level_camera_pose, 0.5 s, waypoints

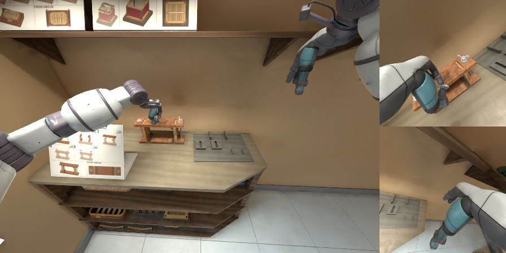R 384 139 466, 0 100 0, 42 0 91, 119, tips 21 -14 152, 30 130 154, 6 130 155. L -200 422 652, -1 100 0, -18 0 -98, 5, tips 25 -38 133, 27 -73 136, 9 -55 79. Camera 643, 0 58 82, 100 0 0
R596535366500600500542500591119t500500500i500500500m500500500 L450606413499600500482500402005t500500500i500500500m500500500

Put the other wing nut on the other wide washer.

R596535367500600500542500591119 L420607429501600500439501421000t500493497i501509495
